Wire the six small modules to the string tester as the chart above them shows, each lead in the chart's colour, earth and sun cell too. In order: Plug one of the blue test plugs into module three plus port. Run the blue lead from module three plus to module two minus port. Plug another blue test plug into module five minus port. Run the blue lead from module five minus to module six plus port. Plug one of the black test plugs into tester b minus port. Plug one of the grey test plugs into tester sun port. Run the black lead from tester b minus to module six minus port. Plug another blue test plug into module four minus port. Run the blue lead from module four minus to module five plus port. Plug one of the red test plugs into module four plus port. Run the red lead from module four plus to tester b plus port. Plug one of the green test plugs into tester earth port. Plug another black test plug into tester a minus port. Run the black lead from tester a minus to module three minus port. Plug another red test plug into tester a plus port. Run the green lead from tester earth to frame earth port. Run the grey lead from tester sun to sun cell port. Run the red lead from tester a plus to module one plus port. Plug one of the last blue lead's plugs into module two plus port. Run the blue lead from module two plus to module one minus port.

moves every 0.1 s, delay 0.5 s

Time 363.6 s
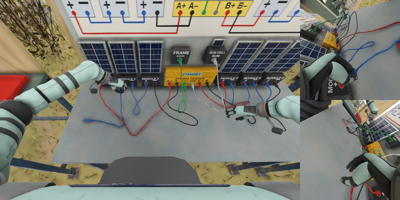C555 R604636321506599513409500542026t513520605i518558605m503559606e636562243 L461636362499599512401500490008t513473604i516452606m503452605e399580294 E500554

hold
hold
hold
hold
L499499500503499500500
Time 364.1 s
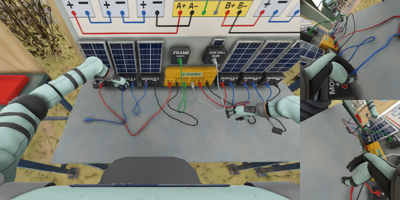C555 R604636321506599513409500542026t513520605i518558605m503559606e636562243 L463637368500599513400500499008t513473604i517452606m503451605e408581300 E500554

L500499501505497500500
L500499502504498500500
L499499502
L499499503
L500499503
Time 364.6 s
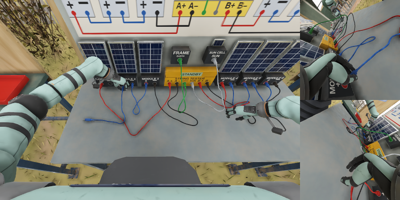C555 R604636321506599513409500542026t513520605i518558605m503559606e636562243 L462637368500599513400500499009t512473604i517452606m503451605e408581300 E500554

L500499502
L499498502
L499498502
L499498502
L499498504t501484495m500504499
